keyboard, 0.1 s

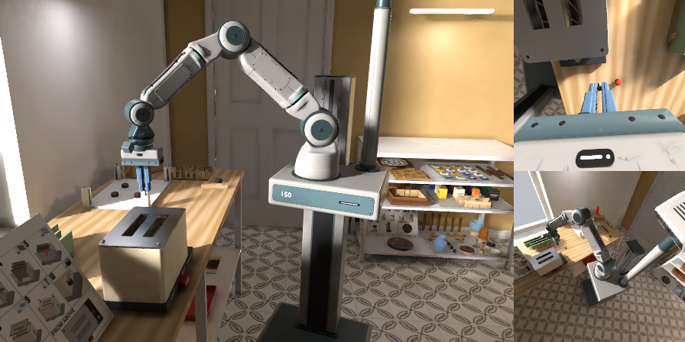R -331 398 1145, 1 100 0, -100 0 6, 8. Base. Camera 623, 0 29 96, 100 -1 0

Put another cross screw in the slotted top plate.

> a3 f4 s12 x8
